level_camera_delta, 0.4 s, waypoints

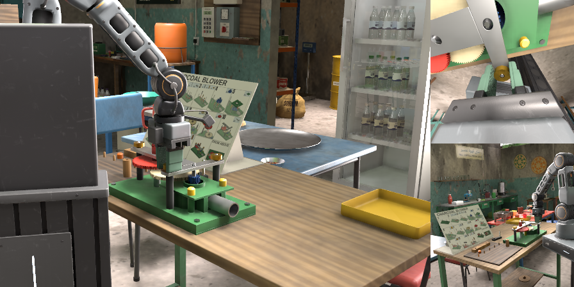R -101 343 1182, 0 100 0, 63 0 -77, 27. Base. Camera 474, 0 24 97, 100 -1 0

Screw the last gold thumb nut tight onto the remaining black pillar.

R500500500499600501494 B500500500
